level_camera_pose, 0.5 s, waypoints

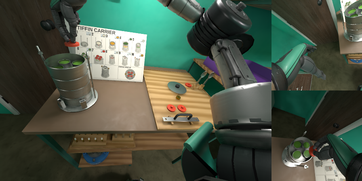R -210 118 373, 0 100 -1, -90 0 44, 2, tips 16 39 124, 24 56 125, 6 58 125, -10 43 56, -22 42 51. L -398 147 60, 0 100 0, 56 0 -83, 96, tips 15 12 123, 21 -106 124, 4 -106 125, -13 -107 122, -28 -104 102. Base. Head -35 29. Camera 394, 10 65 75, 99 -15 0
R447530343500600499410500544002t500500500i500500500m500500500r500500500l500500500 L400537265500600500556500417096t500500500i500500500m500500500r500500500l500500500 B500500500 E500500

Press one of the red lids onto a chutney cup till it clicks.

R446536343514599499411513544000t501515495i498493497m500492496l501499501 E501500
